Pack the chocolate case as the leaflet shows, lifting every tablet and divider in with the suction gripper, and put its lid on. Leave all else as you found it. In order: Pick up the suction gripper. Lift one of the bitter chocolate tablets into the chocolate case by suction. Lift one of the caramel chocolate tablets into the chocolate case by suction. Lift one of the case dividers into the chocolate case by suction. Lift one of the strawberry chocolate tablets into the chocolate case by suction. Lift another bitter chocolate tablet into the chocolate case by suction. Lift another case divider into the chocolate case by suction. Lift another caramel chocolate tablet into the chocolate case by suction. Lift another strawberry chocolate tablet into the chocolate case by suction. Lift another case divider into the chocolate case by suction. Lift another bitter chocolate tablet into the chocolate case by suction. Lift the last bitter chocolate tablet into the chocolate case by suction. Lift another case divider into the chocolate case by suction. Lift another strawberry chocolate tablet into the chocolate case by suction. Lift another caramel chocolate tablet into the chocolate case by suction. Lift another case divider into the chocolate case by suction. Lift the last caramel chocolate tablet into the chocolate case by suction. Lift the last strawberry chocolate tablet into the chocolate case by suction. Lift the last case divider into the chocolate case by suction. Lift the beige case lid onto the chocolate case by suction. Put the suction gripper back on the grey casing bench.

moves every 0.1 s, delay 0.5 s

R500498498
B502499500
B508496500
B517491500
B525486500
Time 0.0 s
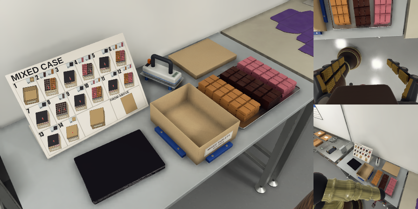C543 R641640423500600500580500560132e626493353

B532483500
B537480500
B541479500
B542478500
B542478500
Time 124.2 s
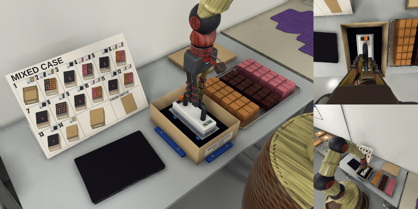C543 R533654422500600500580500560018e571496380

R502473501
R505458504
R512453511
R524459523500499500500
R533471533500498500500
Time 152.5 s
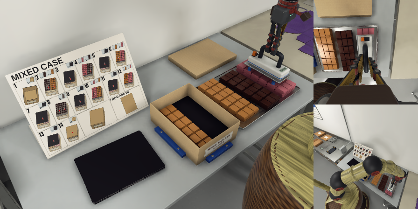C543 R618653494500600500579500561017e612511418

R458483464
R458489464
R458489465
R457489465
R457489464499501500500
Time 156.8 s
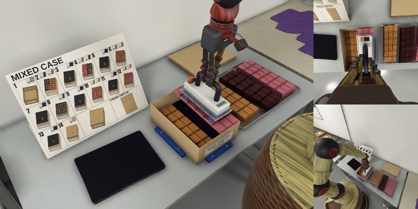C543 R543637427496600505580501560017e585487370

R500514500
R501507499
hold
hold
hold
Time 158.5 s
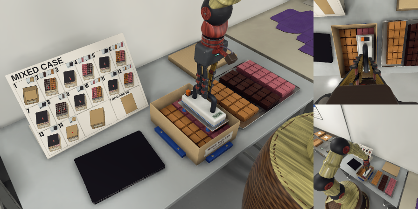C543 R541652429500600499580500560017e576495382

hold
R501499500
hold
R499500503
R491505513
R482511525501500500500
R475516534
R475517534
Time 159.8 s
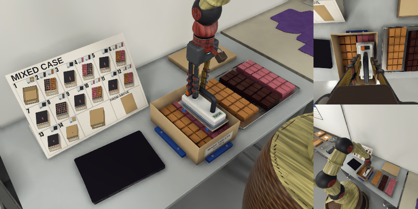C543 R535656438500600500580500560032e570501390

R507499504
R502498500
R498496494
R499493486
R505490479
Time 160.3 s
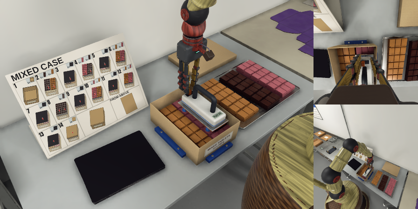C543 R530661447500600500580500560032e566507397

R516484470
R525480464
R527480465
R522484472
R513492485
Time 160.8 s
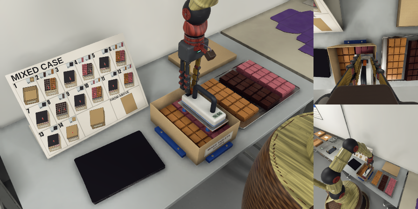C543 R531659445500600500580500560032e568504394

R505497495
hold
hold
hold
hold
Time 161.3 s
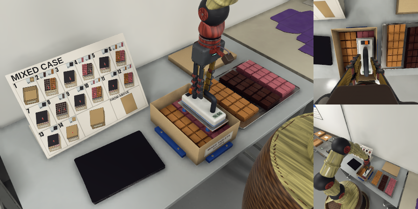C543 R541651429499600501580500560032e576495382

hold
R502497499
hold
hold
hold
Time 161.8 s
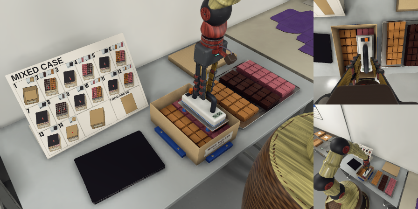C543 R541652429500600500580500560032e576495382

R501499500500500500477
hold
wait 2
R502498499
hold
hold
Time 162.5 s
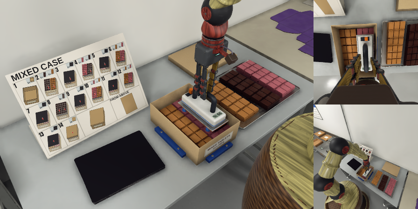C543 R541651429500600500580500560032e576495382

hold
hold
hold
R501497500
R501488500
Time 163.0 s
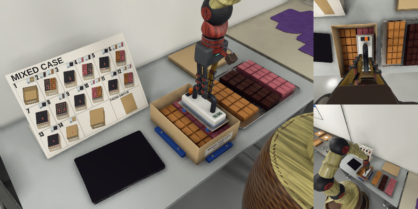C543 R542651429500600500580500560018e576495382

R500477499
R493462494
R485455485
R472462475500498500500
R462475468500494500500
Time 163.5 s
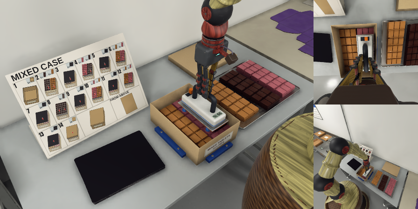C543 R542651429500600500580500560017e576495382

R456489464499485500500
R455494465499476501500
R458498465499470501500
R462498466499468501500
R463498467499467501500
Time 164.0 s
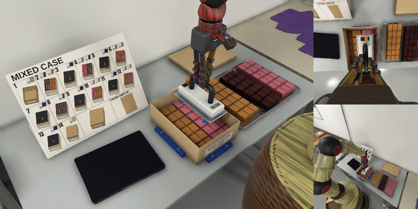C543 R534635421501600500579499562017e579487369

R462499468499466501500
R460500469500466501500
R459502470500467501500
R459504472499467501500
R459508473499466501500
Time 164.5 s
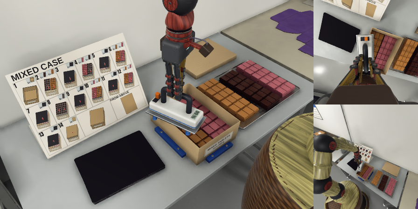C543 R512634404501600500544499590017e571488364

R458514478499467501500
R458521483499469501500
R461529492499476501500
R468534499500485502500
R479530502500493502500
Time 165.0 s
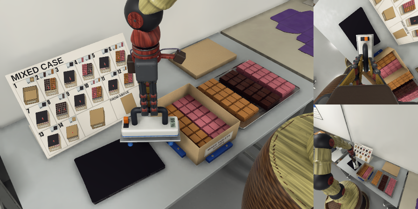C543 R492636389501600500488500599017e558493360

R489521502
R497508501
R501501500
hold
hold
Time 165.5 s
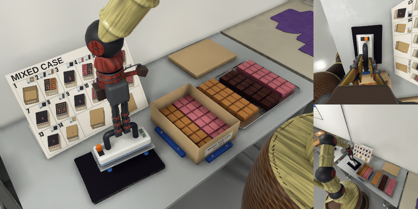C543 R473648383501600500450501587017e543503361

hold
hold
R501497500
R501497501
hold
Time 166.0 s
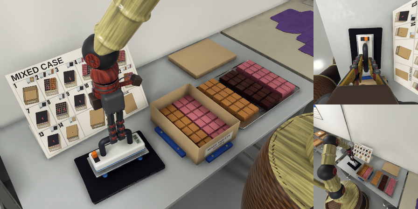C543 R470654384500600500449500586017e538507363

R501497501
hold
hold
hold
R501502500500501500500
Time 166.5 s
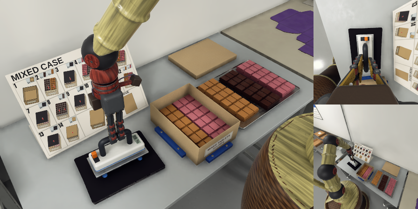C543 R470655384500600500449500586017e538507363

R501507500
R502509500500501500500
R501505500
R502500500
hold
hold
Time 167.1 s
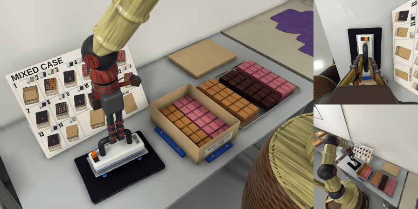C543 R470657384500600500449500586017e537509363

hold
R501500500500500500514
hold
hold
hold
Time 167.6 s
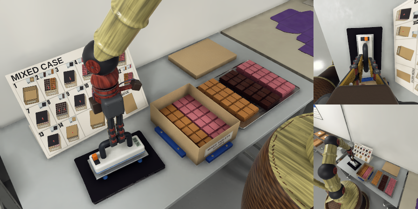C543 R470658384500600500450500586017e536510363

hold
hold
R500498498
R489500490498500503500
R475502482496500506500
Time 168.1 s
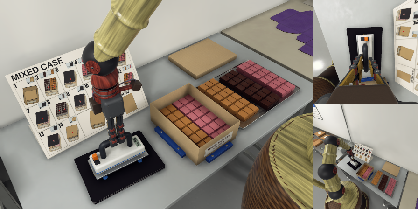C543 R470659384500600500450500586021e536510363

R468506477495500508500
R468508476496500508500
R479508479497500506500
R490508482498500504500
R498508489
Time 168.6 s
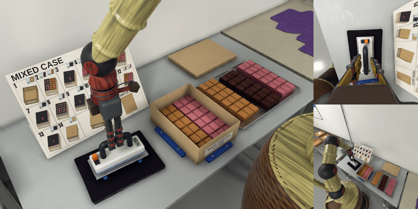C543 R466659382497600498450500586031e535510363

R502508494
R503504496
R505501494
R506501492
R506500492
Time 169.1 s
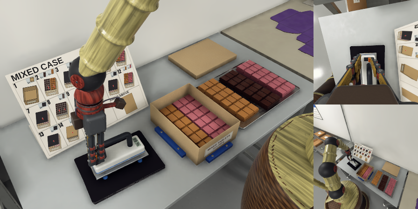C543 R455665371488599493450500587031e530516360

R504496496
R501492501
R498489510
R497489518
R507490522501500498500
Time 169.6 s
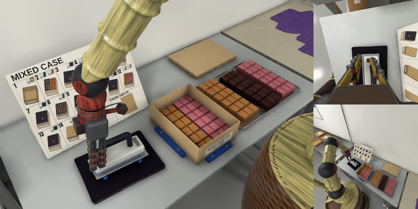C543 R456666369488599493450499587031e530516359

R518490523503500495500
R529490521504500493500
R532491518504500493500
R529493514504500494500
R520494510503500495500
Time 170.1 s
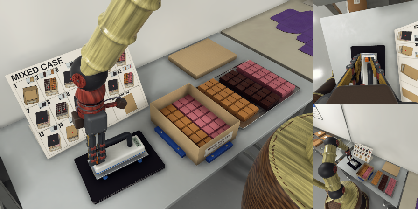C543 R455662373488599493450500586031e531514360

R511496505
hold
hold
hold
R502498500
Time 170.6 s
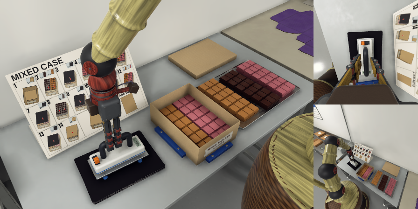C543 R468659383499600499450500586031e535510363

hold
hold
R502498500
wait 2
R502498499500500500478
hold
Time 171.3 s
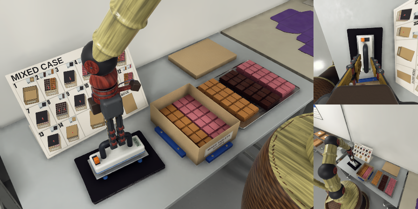C543 R469659384500600500450500586031e536510363

hold
hold
hold
hold
hold
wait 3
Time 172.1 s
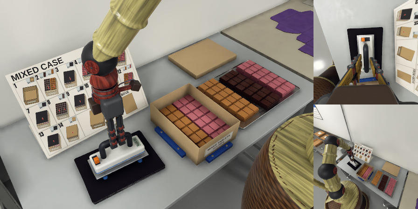C543 R469659384500600500450500586024e536510363

R502492500
R502482500
R502465500
R506449499
R517443498501505501500
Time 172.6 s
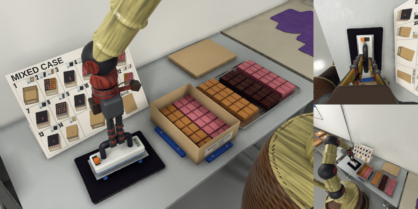C543 R469659384500600500450500586017e536510363

R533449498500513500500
R544463503500522500500
R547478513500529499500
R545489522500533499500
R543494528499534499500
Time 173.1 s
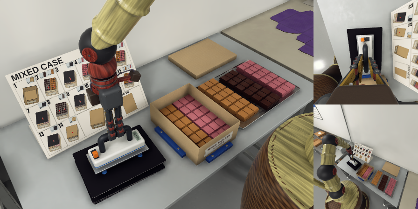C543 R470648384500600500450500586017e542503361

R542495529500535500500
R543493529502535500500
R543492528504534500500
R542491528504534501500
R540492528504534500500
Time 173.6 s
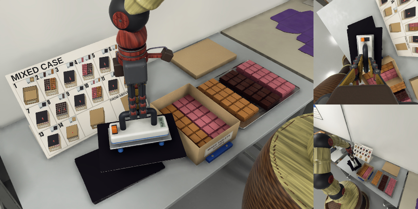C543 R492632389499600500492500600017e563490360

R539493530503535500500
R539495531503530499500
R540496532504522500500
R536498527504512499500
R527501517504505499500
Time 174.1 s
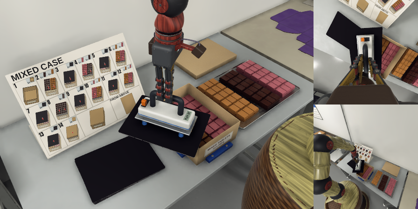C543 R510630402499600503545498589017e574486361

R515502509
R506501503502500499500
hold
R501498500501500500500
hold
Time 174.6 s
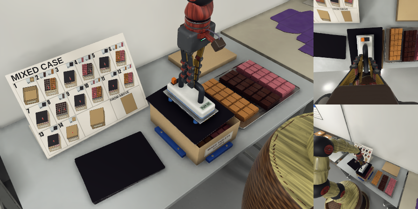C543 R530629419501600509579493560017e583485363

hold
hold
R501497499
R501498499
R501502499
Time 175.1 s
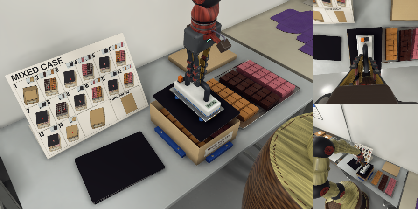C543 R532631420502599512580491560017e583485363

R501506499500501500500
R501507499
R500506497
R500503494
R501503492499500501500
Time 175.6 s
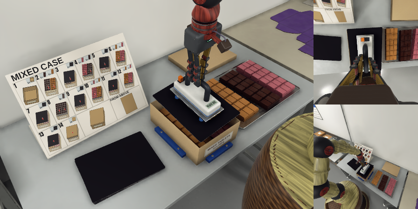C543 R532631420502599512580491560017e583485363

R501505497497500501500
R503511504495500501500
R503519509492500501500
R504525510492500502500
R503525508494500501500
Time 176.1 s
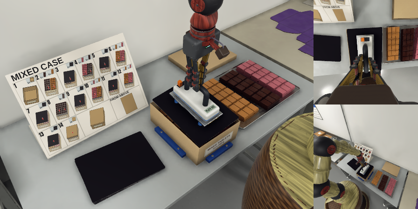C543 R532636418502599512580491559017e580487365

R503519505
R503511502
R502505501
R502501500
R502500500500500500500
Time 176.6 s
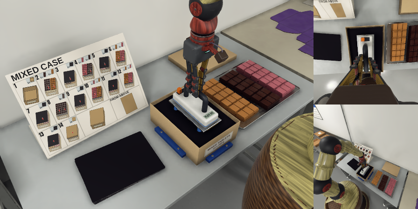C543 R532645421500600501580500560017e574493376

hold
hold
R501497500500500500500
hold
hold
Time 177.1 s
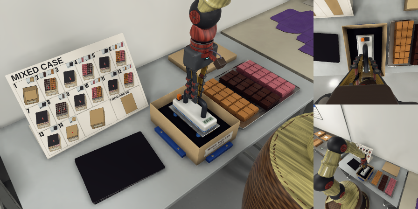C543 R533651422499600500580501560017e572495379

hold
R502499500500500500515
hold
hold
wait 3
R501499500
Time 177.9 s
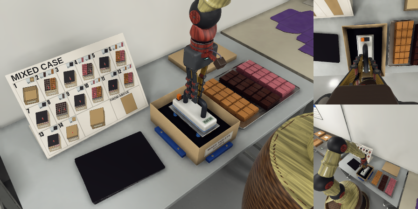C543 R533651423499600500580501560017e573495379

R494503509
R484509521
R477515532
R475517535
R481515531501500500500
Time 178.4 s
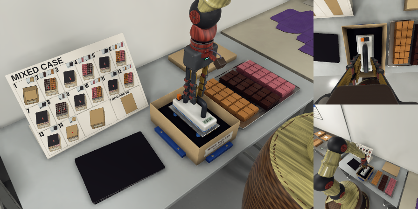C543 R533651423500600500580501560032e572495379

R489510522
R498505513
R504500507
R508499505
R508499504
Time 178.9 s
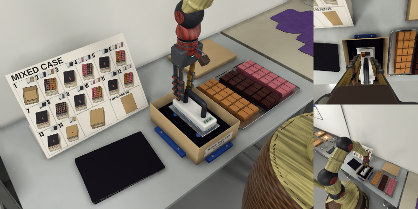C543 R522658437500600499580500560032e563504390

R504498501
R499497496
R498494489
R502491482
R512486472
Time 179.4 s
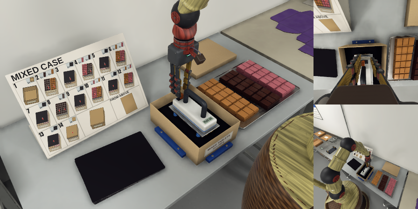C543 R522660441500600500580500560033e563506393

R523481464
R527480464
R525483469
R515490481
R506496493
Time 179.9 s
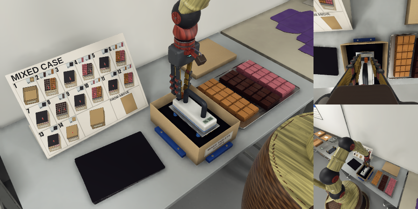C543 R523657435500600500580500560032e565502388

R501499500
hold
hold
hold
hold
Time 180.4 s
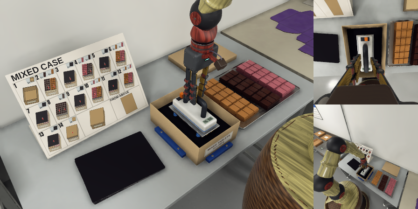C543 R533651422499600501580500560032e572495378

R501498499
R501498499
hold
hold
R502498500500500500477
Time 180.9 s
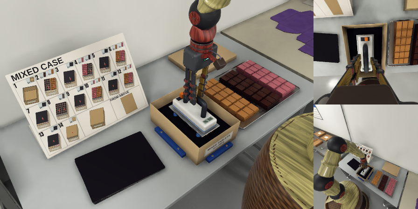C543 R533651422500600500580500560032e572495378

hold
hold
hold
hold
hold
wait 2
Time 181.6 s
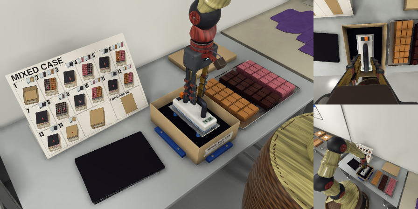C543 R533650422500600500580500560032e572495378

hold
hold
R501495499
R501486499
R503473503
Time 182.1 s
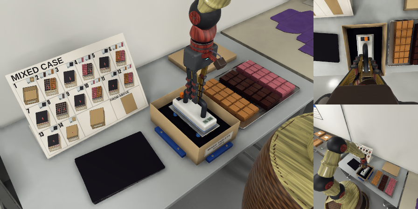C543 R533650422500600500580500560017e572495378

R510459510
R519456520
R528465532500499500500
R535480541500499500500
R539492546500499500500
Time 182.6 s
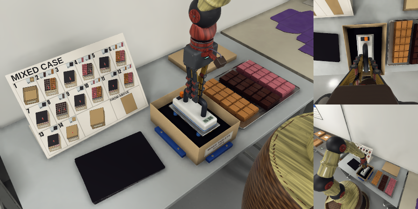C543 R533648422500600500580500560017e573494377

R540498545
R542503542501499499500
R544506539501498499500
R546511536
R547515533501499500500
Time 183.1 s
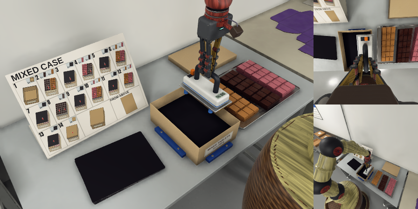C543 R544633436499600499580501560017e583488375

R547519530501499500500
R547522525
R544525519501499499500
R538524514
R528517508501499499500
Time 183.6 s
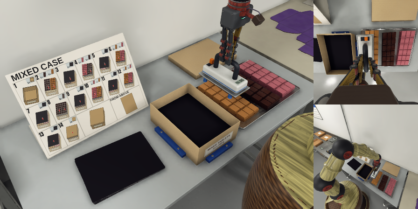C543 R567638458499600499578501562017e590493390

R518510504
R508504500
R502501499
hold
hold
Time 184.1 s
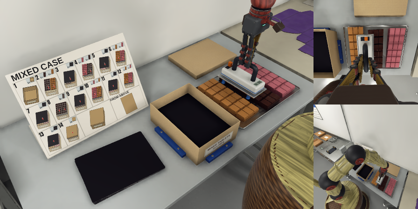C543 R586649467499600500577501563017e596499400

hold
hold
hold
R498497498
hold
